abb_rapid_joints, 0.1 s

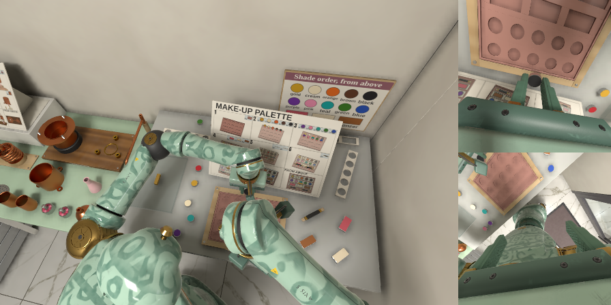R joints 151 34 -78 106 -95 143 -149, 323 -131 325, 0 0 -100, 0 -100 0, 110. L joints 115 13 -89 86 -119 116 -117, 523 19 78, -1 0 -100, -47 88 1, 24. Torso joints 208. Base. Camera 228 -190 935, 38 35 -86, 62 -78 -5
T_ROB_R: MoveAbsJ [151.5,33.6,-77.6,106.1,-94.6,143.5,-149.3], vmax, fine, tool0;
T_ROB_R: g_MoveTo 110.0;
T_ROB_L: MoveAbsJ [114.6,13.3,-88.8,86.1,-118.5,115.8,-117.3], vmax, fine, tool0;
T_ROB_L: g_MoveTo 24.4;
Set_torso [207.9];
Set_base [0.0,0.0,0.0];

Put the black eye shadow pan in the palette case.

T_ROB_R: MoveAbsJ [151.4,33.6,-77.6,106.1,-94.6,143.4,-149.3], vmax, fine, tool0;
T_ROB_L: MoveAbsJ [114.5,3.3,-89.8,73.6,-118.1,114.1,-119.5], vmax, fine, tool0;
T_ROB_L: g_MoveTo 14.5;
Set_base [0.3,-0.1,0.0];
